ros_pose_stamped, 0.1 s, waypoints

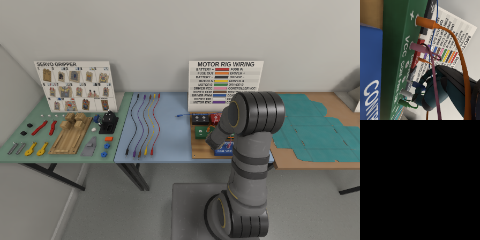R 452 -124 81, 16 -85 -50, 99 15 6, 0, tips 15 32 90, 16 51 91, 5 38 53. Base. Head 0 52. Camera 15 159 702, 62 0 -79, 0 -100 0
pose: {position: {x: 0.4523, y: -0.1237, z: 0.0814}, orientation: {x: 0.577, y: 0.646, z: -0.305, w: 0.397}}
gripper: {position: 0.0000}
thumb: {thumb_x: 0.0145, thumb_y: 0.0319, thumb_z: 0.0899}
index: {index_x: 0.0163, index_y: 0.0505, index_z: 0.0914}
middle: {middle_x: 0.0052, middle_y: 0.0378, middle_z: 0.0527}
base: {forward: 0.0000, left: 0.0000, turn_left: 0.000}
head: {pan: -0.001, tilt: 0.907}

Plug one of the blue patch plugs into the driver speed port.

pose: {position: {x: 0.4563, y: -0.1274, z: 0.0770}, orientation: {x: 0.577, y: 0.646, z: -0.305, w: 0.397}}
thumb: {thumb_x: 0.0160, thumb_y: 0.0404, thumb_z: 0.0854}
index: {index_x: 0.0171, index_y: 0.0425, index_z: 0.0872}
middle: {middle_x: 0.0052, middle_y: 0.0378, middle_z: 0.0523}
base: {forward: -0.0002, left: -0.0008, turn_left: 0.000}
head: {pan: -0.005, tilt: 0.908}
